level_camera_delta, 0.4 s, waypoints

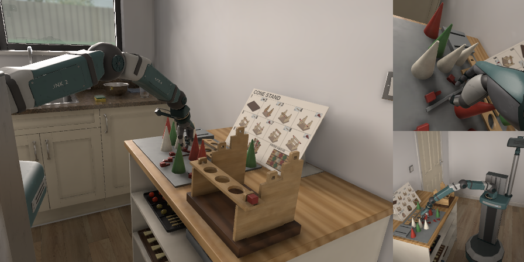R -34 426 1105, -5 99 -9, 50 11 86, 14, tips 15 26 124, 16 67 125, 6 43 74. Base. Camera 473, 1 31 95, 100 -4 0

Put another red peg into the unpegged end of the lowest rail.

R499489538518497489488t501506499i501493499m500500499 B500500500
